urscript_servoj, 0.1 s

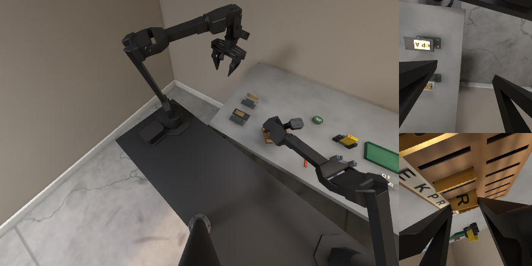R joints 65 55 55 -43 84 124, 409 -47 38, 55 -43 -72, 71 69 14, 31. L joints 26 -12 96 1 98 24, 319 342 296, -3 0 -100, 3 100 0, 66. Camera -159 45 689, 36 34 -87, 68 -73 0
servoj([1.1367, 0.9557, 0.9562, -0.7519, 1.4747, 2.1623]) # right
rq_move(136) # right
servoj([0.4479, -0.2087, 1.6674, 0.0151, 1.7080, 0.4223]) # left
rq_move(0) # left

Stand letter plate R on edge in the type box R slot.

servoj([1.1292, 1.0166, 0.8420, -0.7224, 1.5558, 2.0637]) # right
rq_move(174) # right
